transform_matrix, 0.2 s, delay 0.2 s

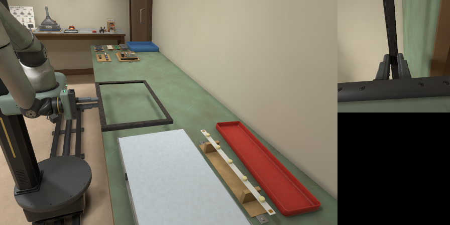R 281 -279 60, 100 0 0, 0 -1 -100, 14. Base. Camera 280 -1102 461, 31 82 -48, 94 -33 6
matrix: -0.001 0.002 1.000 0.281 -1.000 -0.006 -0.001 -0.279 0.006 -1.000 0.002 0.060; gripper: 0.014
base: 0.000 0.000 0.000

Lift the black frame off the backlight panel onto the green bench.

matrix: -0.008 0.005 1.000 0.271 -1.000 -0.006 -0.008 -0.258 0.006 -1.000 0.005 0.003; gripper: 0.000
